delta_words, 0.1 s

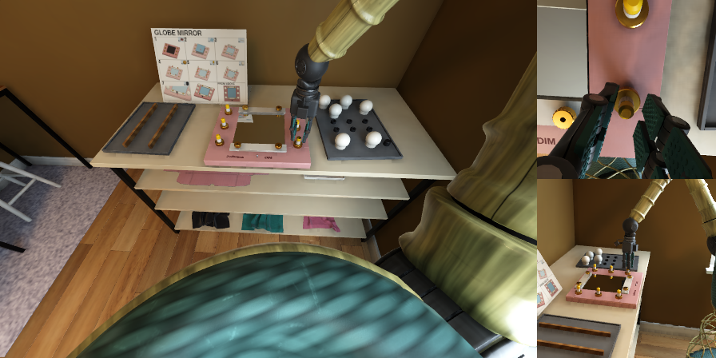R 111 437 541, 0 100 1, 96 1 -27, 28. Base. Head -19 52. Camera 521, 0 79 61, 100 0 0

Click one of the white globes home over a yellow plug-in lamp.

R right 9 up 39 away 10 tipaway 0 B500500500 E500500
